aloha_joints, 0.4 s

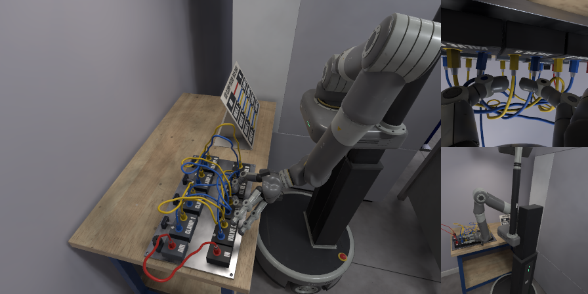R joints -80 55 -12 138 -139 72 87, 431 286 91, 91 5 -42, -6 100 0, 15, tips 0 -21 158, 30 125 157, 0 17 160, -30 125 157. Torso joints 867. Base. Camera 430 793 747, 6 -76 -65, -100 -6 -2
[-1.388, 0.958, -0.208, 2.403, -2.434, 1.262, 1.516, 0.10, 0.000, -0.021, 0.158, 0.030, 0.125, 0.157, 0.000, 0.017, 0.160, -0.030, 0.125, 0.157, 0.867, 0.000, 0.000, 0.000]

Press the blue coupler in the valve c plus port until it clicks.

[-1.442, 0.912, -0.162, 2.459, -2.361, 1.292, 1.498, 0.09, 0.000, -0.019, 0.158, 0.030, 0.125, 0.157, 0.000, 0.018, 0.160, -0.030, 0.124, 0.156, 0.868, 0.000, 0.000, 0.000]
